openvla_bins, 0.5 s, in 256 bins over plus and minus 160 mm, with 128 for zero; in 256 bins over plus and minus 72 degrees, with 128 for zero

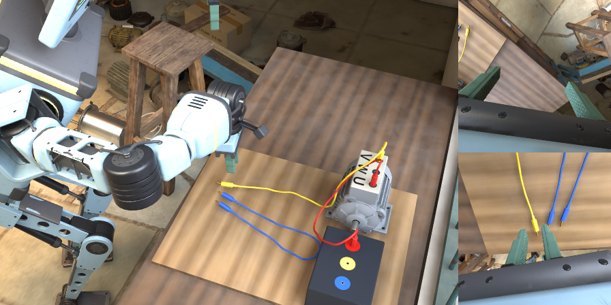R 9 27 1357, 8 71 69, -22 69 -69, 24. L -42 -357 1395, 0 70 72, -10 -71 69, 110. Base. Camera 1096, 0 -70 -72

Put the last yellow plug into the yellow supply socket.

119 142 143 129 123 132 56 128 128 128 128 128 128 255 128 128 128
